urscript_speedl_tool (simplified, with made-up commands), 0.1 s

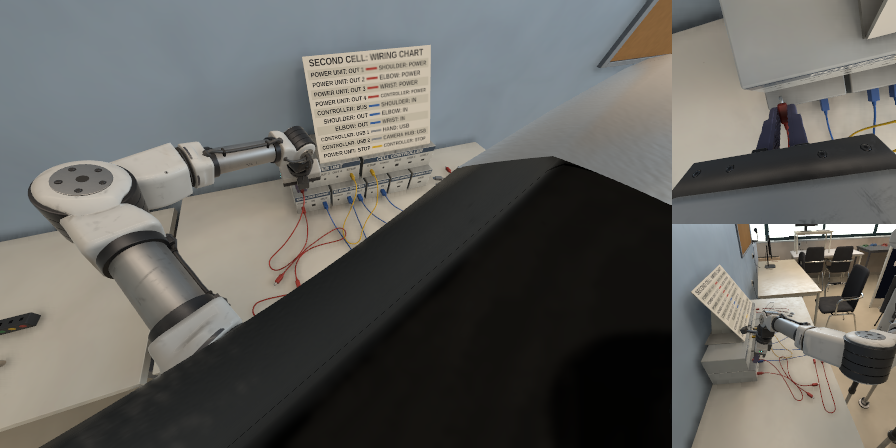R -114 502 558, -11 93 36, 95 0 30, 12. Base. Head -37 51. Camera 634, 0 78 63, 100 0 0

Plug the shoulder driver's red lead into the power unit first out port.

speedl(in_tool([0.007, -0.002, 0.021, 0.01, -0.04, 0.01]), a=5)
rq_move(255)
set_base([0.000, 0.000, 0.00])
set_head([0.00, 0.00])
